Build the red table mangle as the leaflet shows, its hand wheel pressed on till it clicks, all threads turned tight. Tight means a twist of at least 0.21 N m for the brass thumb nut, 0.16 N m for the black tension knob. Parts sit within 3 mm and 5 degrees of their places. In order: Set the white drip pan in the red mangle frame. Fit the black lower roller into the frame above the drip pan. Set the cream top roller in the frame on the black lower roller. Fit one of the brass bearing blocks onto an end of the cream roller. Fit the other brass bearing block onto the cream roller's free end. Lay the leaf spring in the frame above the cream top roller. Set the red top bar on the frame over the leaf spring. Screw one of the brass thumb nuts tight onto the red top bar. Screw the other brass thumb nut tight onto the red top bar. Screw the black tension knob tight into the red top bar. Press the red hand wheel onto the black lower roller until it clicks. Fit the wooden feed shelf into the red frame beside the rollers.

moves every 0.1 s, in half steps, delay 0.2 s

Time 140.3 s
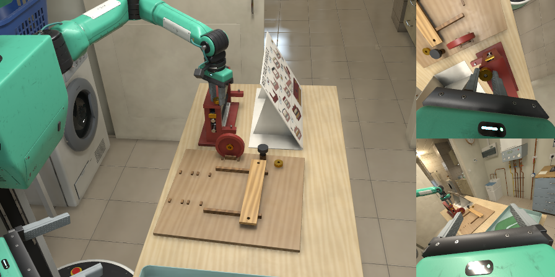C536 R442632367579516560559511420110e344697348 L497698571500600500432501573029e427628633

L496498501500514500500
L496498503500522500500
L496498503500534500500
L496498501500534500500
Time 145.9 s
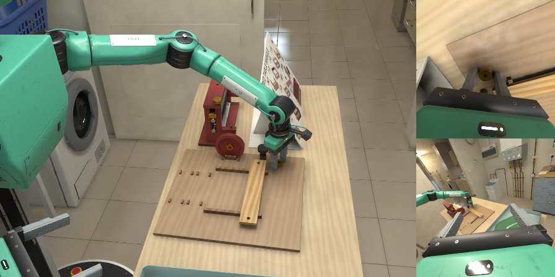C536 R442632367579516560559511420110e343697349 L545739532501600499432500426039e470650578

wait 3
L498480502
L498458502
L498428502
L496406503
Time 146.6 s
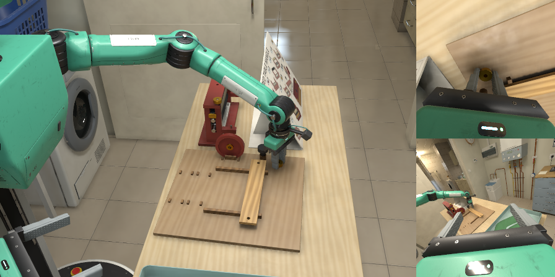C536 R442632367579516560559511420110e343697349 L545738532501600500433500426029e470649578

L496390503
L491390507498496500500e496444525
L482392515498490500500e491438534
L467394525500482502500e479442546
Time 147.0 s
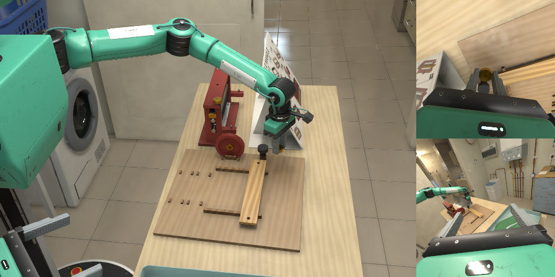C536 R442632367579516560559511420110e343697349 L545720532501600500433500426029e469640583

L451404538500472502500e472452557
L437420550500464502500e460462571
L426438560498458502500e451468578
L421450565498456502500
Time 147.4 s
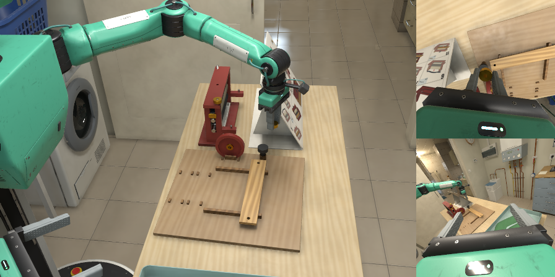C536 R442632367579516560559511420110e344697349 L539699536501600499443500418029e465627593

L416458570500452502500
L416462572500448502500
L421466577500440502500
L426468584500434502500
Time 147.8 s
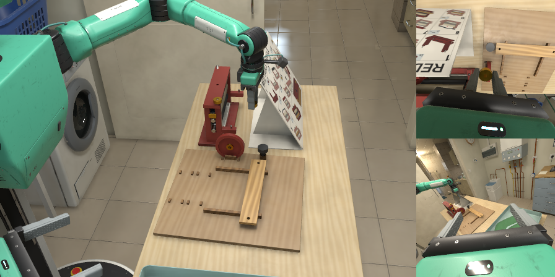C536 R442632367579516560559511420110e344697349 L523687549501600499471499404029e452622611

L435472591500426502500
L444476598500418502500
L455482604500410502500e421504553
L464488607500406500500
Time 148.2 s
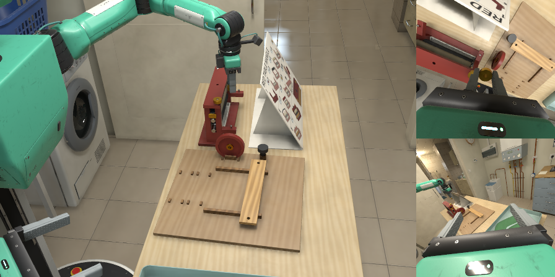C536 R442632367579516560559511420110e344697349 L508681566501600499517499401029e435621627

L472492609500400500500
L482496610500398502500
L491500613500398502500
L495502612502398502500
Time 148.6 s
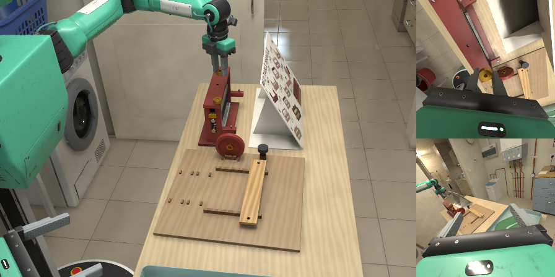C536 R442632367579516560559511420110e344697348 L500678588501600499575499434029e419624637

L499502609502398500500
L498502608502398500500
L497502600500406500500
L497504587500418500500
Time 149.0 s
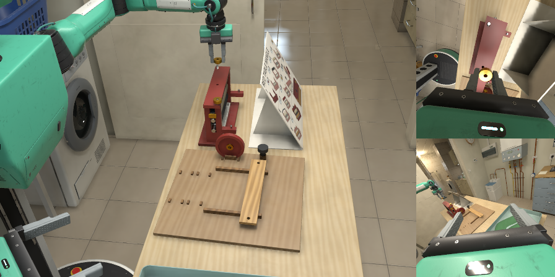C536 R442632367579516560559511420110e344697348 L499679611500600499600500503029e410627641

L498512565502438500500
L498520541502458500500
L497522523502476500500
L498520510500488500500
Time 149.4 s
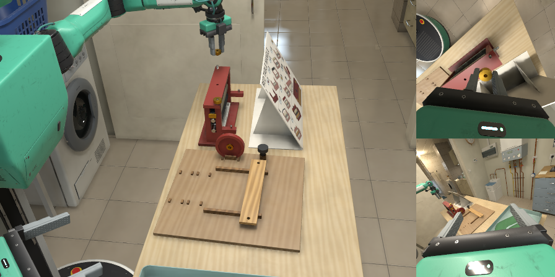C536 R442632367579516560559511420110e344697348 L499680630500600499581500558029e406629642

L497516505
L496512501
L498508500
L498504498
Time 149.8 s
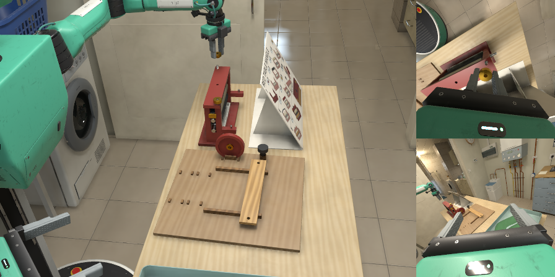C536 R442632367579516560559511420110e344697348 L499685633500600499574500568029e406630642

L498502498
hold
hold
hold
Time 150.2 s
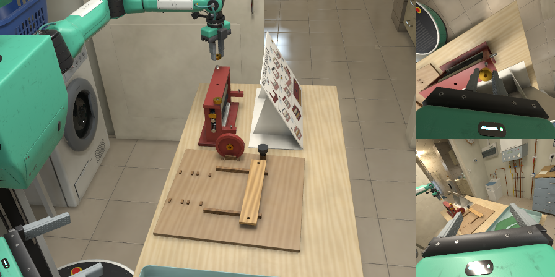C536 R442632367579516560559511420110e344697348 L499687633500600499574500567029e406630642

hold
L498496498
hold
L497496496
hold
L498496498
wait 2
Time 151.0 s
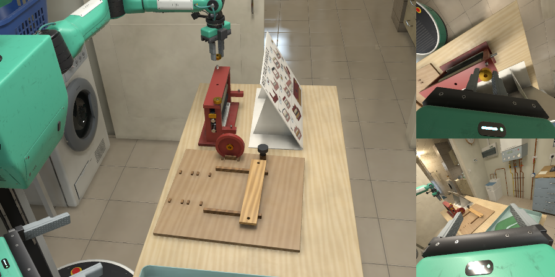C536 R442632367579516560559511420110e344697348 L499687633500600499574500567029e406630642

L498502500
L496506503
L494508503
L494508503
L494508501
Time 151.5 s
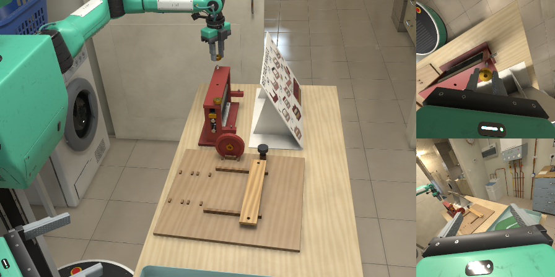C536 R442632367579516560559511420110e344697348 L499688633500600499574500567029e406630642

L496510503
L496510503
L496510501
L496508499
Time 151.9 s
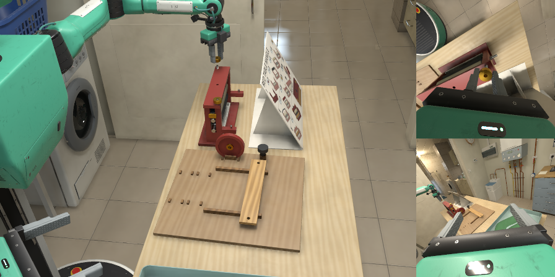C536 R442632367579516560559511420110e344697348 L499690634500600499574500567029e405630642

L498508498e502496498
L498508500e502494498
L498508500e502496498
L498508498
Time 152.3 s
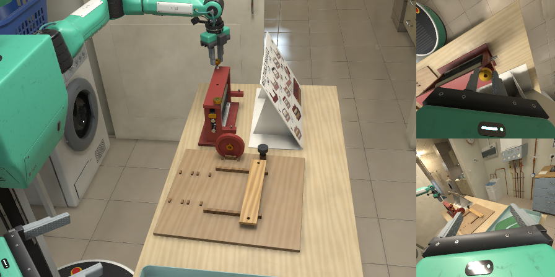C536 R442632367579516560559511420110e344697348 L498693634500600499574500567029e405630642

L498508498
L498510498
L498508498
L498506498
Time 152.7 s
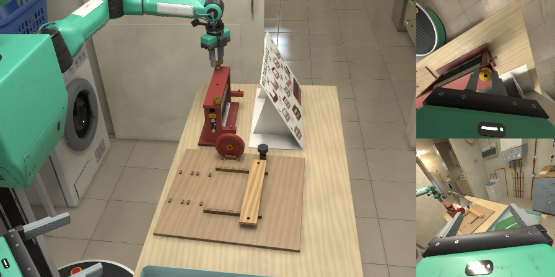C536 R442632367579516560559511420110e344697349 L498695634500600500574500567029e405630642

hold
hold
hold
L496500499500516498500
L498500498500538498500
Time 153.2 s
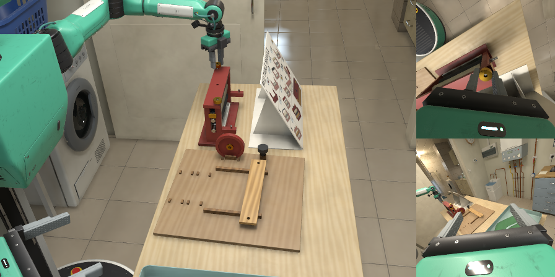C536 R442632367579516560559511420110e344697349 L499696634500600500574500567029e406630642

L498500498500568500500
L498500498502592500500
L498500498502604500500
L496500499500606500500
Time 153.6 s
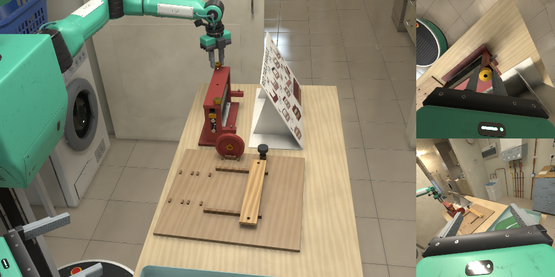C536 R442632367579516560559511420110e344697349 L499696634501600499589500546029e406630642

L496500499500608500500
L496500499500608500500
L496500499500608500500
Re500500498 L496500499500608500500e502494500
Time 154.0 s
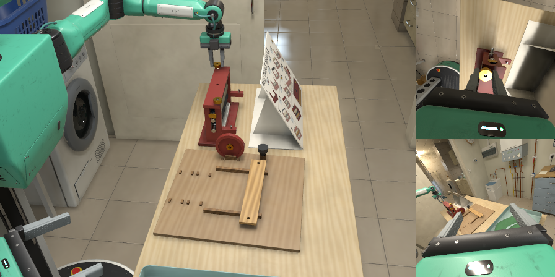C536 R442632367579516560559511420110e344697349 L499696634501600500596499473029e405631642

L496500499500608500500
L496500499500608500500
L496500499500608500500
L496500499500608500500
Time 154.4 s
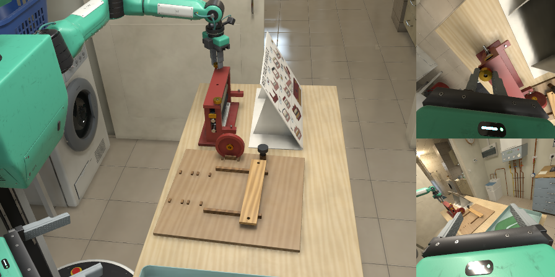C536 R442632367579516560559511420110e343697349 L499696634501600500550499414029e406630642

L496500499500608500500
L496500499500608500500
L496500499500606500500
L496500499500606500500
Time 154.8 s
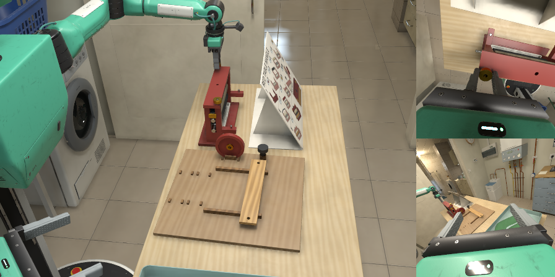C536 R442632367579516560559511420110e343697348 L499696634501600500475500403029e406631642

Re500500498 L496500499500608500500e502494500
L496500499500608500500
L496500499500606500500
L496500499500606500500
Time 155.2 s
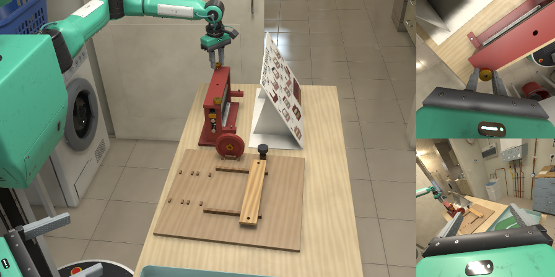C536 R442632367579516560559511420110e343697348 L499696634501600500410500457029e406630642

L496500499500606500500
L496500501500606500500
L496500501500608500500
L496500501500606500500
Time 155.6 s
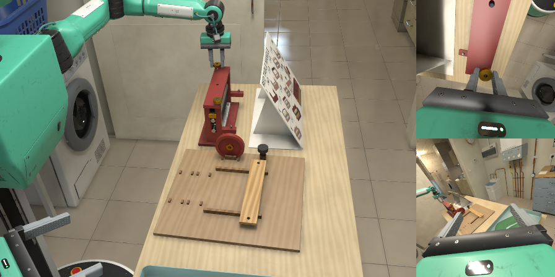C536 R442632367579516560559511420110e343697348 L499696634500600500402501522029e406631642

L496500499500606500500
L496500499500602500500
L498500498500580500500e502494500
L498500498500552500511
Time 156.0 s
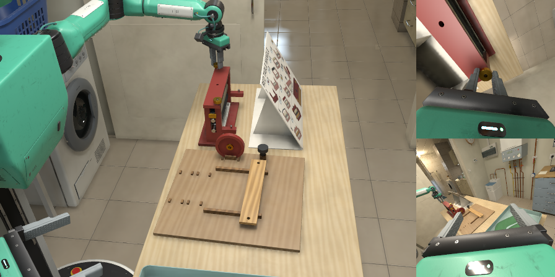C536 R442632367579516560559511420110e343697348 L499696634501600500445501584029e405631642

L498500498500512500500
L498500498500472500500
L498498500500432498500
L498498500500404498500
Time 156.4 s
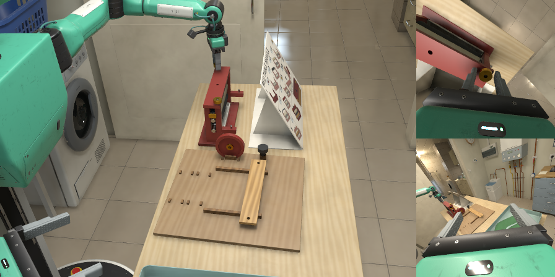C536 R442632367579516560559511420110e343697349 L498697634500600500478500598040e406630642

L498496500500390500500
L498496498500388500500
L498498498500388500500
L498498500500388500500
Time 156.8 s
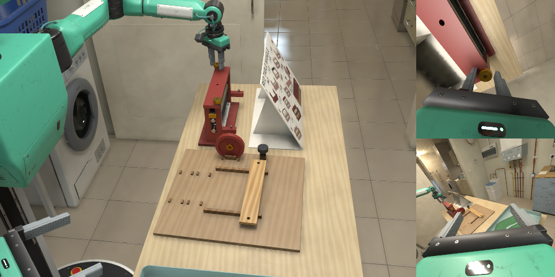C536 R442632367579516560559511420110e343697349 L498697634501600500428501569040e405631642

L498498500500386500500
Re500500498 L498498500500388498500e502494500
L498496498500388498500
L498496498500388498500
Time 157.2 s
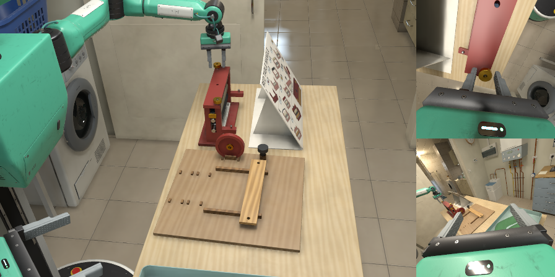C536 R442632367579516560559511420110e343697349 L498697634500600500400500495040e406631642

L496500499500386500500
L498498500500386500500
L498498500500388500500
L498498500500388500500
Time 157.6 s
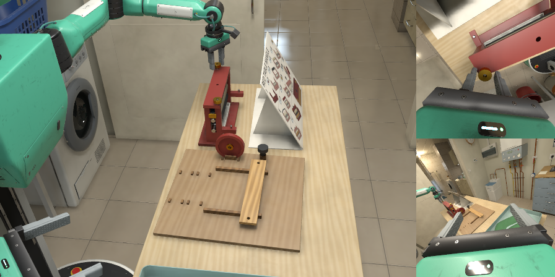C536 R442632367579516560559511420110e343697349 L498697634501600500435500424040e405631642

L498498498500388500500
L498496498500388498500
Re500500498 L498498498500386500500e502494500
L498498500500386500500
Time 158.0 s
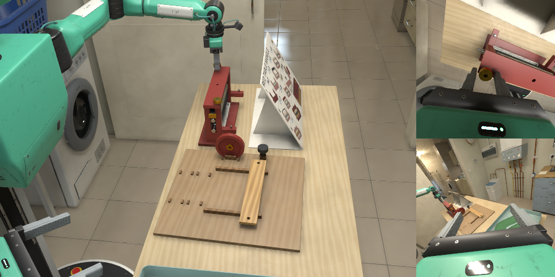C536 R442632367579516560559511420110e343697349 L498697634500600500511500401040e405631642

L500496500500388500500
L496498501500390500500
L498498498500388500500
L498498498500388500500
